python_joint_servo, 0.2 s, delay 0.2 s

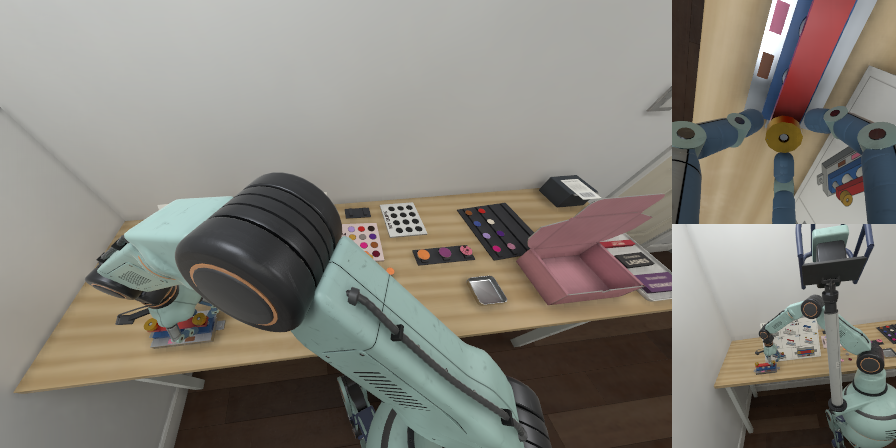R joints -52 37 83 -11 53 82, 335 454 72, 1 0 -100, 92 -40 1, 38, tips 0 -27 146, 24 14 147, -23 13 146. Torso joints 194. Base. Camera 50 185 659, 61 -21 -77, -33 -95 0
arm.servo_j([-0.908, 0.651, 1.454, -0.185, 0.923, 1.423])
arm.gripper.move(0.038)
arm.move_thumb(0.000, -0.027, 0.146)
arm.move_index(0.024, 0.014, 0.147)
arm.move_middle(-0.023, 0.013, 0.146)
torso.move(0.194)
base.move(0.000, 0.000, 0.000)

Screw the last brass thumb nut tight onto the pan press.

arm.servo_j([-0.906, 0.650, 1.455, -0.176, 0.922, 0.588])
arm.move_thumb(0.000, -0.028, 0.147)
